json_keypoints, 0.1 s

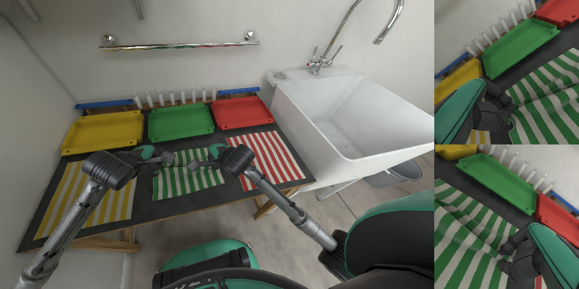R 426 -92 16, 1 10 -100, 100 -1 1, 5, tips 15 37 123, 24 50 125, 6 64 124, -10 43 56, -22 41 51. L 433 98 56, 1 -9 -100, -100 1 -1, 0, tips 17 -52 120, 24 -55 125, 6 -50 121, -10 -43 56, -22 -42 51. Base. Head -14 42. Camera 156 -20 500, 59 -18 -79, -24 -97 4
{"right": {"points": [424.1, -104.0, 135.7, 413.1, -92.3, 16.2, 438.2, -92.5, 16.5], "thumb": [15.3, 36.6, 123.4], "index": [24.3, 49.5, 125.1], "middle": [5.9, 63.9, 123.9], "ring": [-10.1, 42.5, 56.0], "little": [-21.7, 41.5, 51.0]}, "left": {"points": [432.4, 109.1, 175.9, 423.4, 98.2, 56.3, 443.4, 98.1, 56.4], "thumb": [17.2, -52.1, 119.6], "index": [24.4, -55.2, 124.9], "middle": [6.2, -49.6, 121.5], "ring": [-10.1, -43.3, 56.2], "little": [-22.1, -41.6, 50.8]}, "base": [0.0, 0.0, 0.000], "head": [-0.245, 0.733]}

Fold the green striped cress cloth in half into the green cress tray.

{"right": {"points": [424.3, -103.9, 136.8, 415.7, -92.3, 17.3, 435.7, -92.5, 17.5], "thumb": [16.3, 45.4, 120.6], "index": [22.1, 44.1, 122.8], "middle": [5.9, 63.5, 123.8], "ring": [-10.2, 42.8, 55.7], "little": [-21.2, 40.9, 51.6]}, "left": {"points": [432.5, 109.1, 175.7, 423.4, 98.2, 56.1, 443.4, 98.1, 56.3], "thumb": [18.7, -68.6, 110.3], "index": [20.5, -40.6, 118.5], "middle": [5.3, -43.2, 117.5], "ring": [-10.2, -43.5, 56.0], "little": [-21.5, -41.7, 51.6]}}
